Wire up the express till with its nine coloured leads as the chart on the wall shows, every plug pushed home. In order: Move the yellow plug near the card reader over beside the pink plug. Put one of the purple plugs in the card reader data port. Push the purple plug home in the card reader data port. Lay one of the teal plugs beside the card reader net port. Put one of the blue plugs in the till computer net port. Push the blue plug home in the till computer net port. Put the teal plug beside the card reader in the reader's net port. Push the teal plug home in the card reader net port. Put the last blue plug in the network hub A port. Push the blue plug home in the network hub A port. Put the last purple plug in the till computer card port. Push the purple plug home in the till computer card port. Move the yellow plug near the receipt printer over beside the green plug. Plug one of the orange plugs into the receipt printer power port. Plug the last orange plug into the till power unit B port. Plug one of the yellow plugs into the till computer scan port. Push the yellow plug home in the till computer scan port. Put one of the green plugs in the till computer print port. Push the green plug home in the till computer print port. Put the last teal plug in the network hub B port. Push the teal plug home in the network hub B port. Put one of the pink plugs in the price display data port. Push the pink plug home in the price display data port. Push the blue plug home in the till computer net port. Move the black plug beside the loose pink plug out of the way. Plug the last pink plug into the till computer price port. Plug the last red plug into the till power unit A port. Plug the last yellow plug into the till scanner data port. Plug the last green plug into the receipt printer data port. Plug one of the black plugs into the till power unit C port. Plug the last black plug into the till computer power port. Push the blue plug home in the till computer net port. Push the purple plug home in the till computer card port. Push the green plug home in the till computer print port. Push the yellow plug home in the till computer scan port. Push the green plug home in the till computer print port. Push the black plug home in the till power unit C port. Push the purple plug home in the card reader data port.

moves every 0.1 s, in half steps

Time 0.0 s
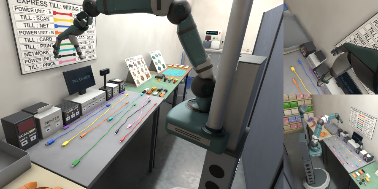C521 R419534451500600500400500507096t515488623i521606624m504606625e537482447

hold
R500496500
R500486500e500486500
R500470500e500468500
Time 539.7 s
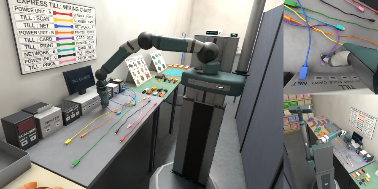C521 R438629530466580550545560434000t551551614i520546620m505537570e507515507

R502484500t499497501
Ri500499500
R500500500i500498500
hold
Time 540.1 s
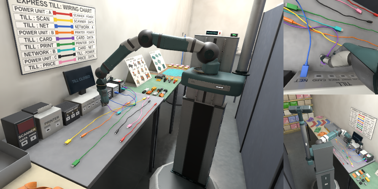C521 R438627530466580550545560434000t551549614i520545620m505537570e508513507

R502496501
R506480509500492502500
R510466516501486504500
R513462519501482506500
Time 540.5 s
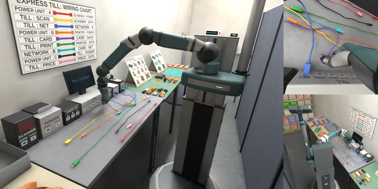C521 R439624532462579548548561437000t551548615i520544620m505537570e509508508

R512468522501480506500
R509480529504476507500
R507492535504472507500
R506500540506470507500
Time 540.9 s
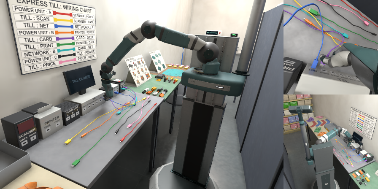C521 R440619536452576543554564445000t551548614i520544620m505537570e511501511

R501504537506472507500
R497508528505480505500
R496510516503490503500
R498506507
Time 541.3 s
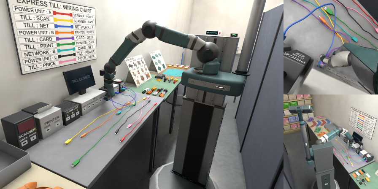C521 R440620543441573536559569458000t551548614i520544620m505537570e512501514

hold
R500500502500500500500
hold
R500502500500498500500
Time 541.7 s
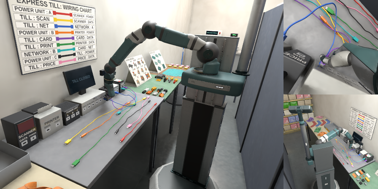C521 R440621543441572536559569458000t551548614i520544620m505537570e512501514

R502504500500494500500
R502508500502492500500
R502508500500494500500
R500508500
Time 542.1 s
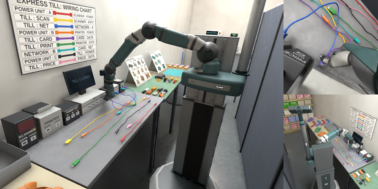C521 R440622543440572534561569461000t551548615i520544619m505537570e512502515

R500508500
R500508500
hold
Ri500502500
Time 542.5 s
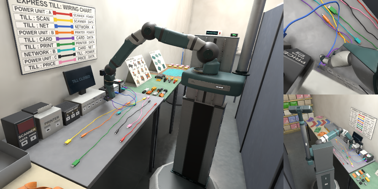C521 R440623543440572534561569461000t551547615i520543619m505537570e512503515

hold
hold
R501496498i500503501
R504492493500500498500i500503502
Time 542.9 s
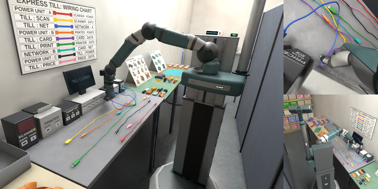C521 R440623543440572534561569461000t551547615i520545619m505537570e512503515

R501492481499498494500
R497496470498498490500t498502500
R493498465497498488500
R491498463497498488500
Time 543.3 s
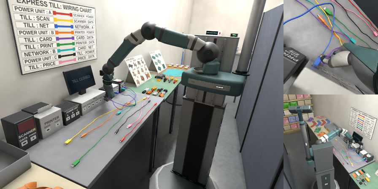C521 R440622538444577531566564461000t551548615i520548621m505537570e511503512

R492502469498498490500
R494508477498498492500
R495516489
R494520500
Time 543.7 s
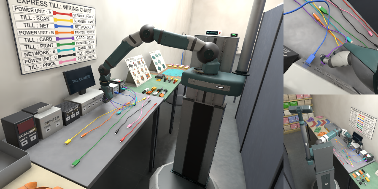C521 R438624533448580530570560461000t550549615i520548621m505537570e509507509

hold
R500504502
hold
R500500500
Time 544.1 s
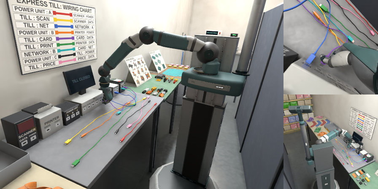C521 R438625533448580530570560461000t550549615i520548621m505537570e509509510

Ri501496498
Rt498503500i500494497
Ri500493496
Ri500494496
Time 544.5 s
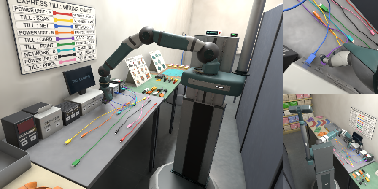C521 R438625533448580530570560461000t551549615i520544619m505537570e509509510

hold
Ri500498499
hold
Rt490504502i500502501
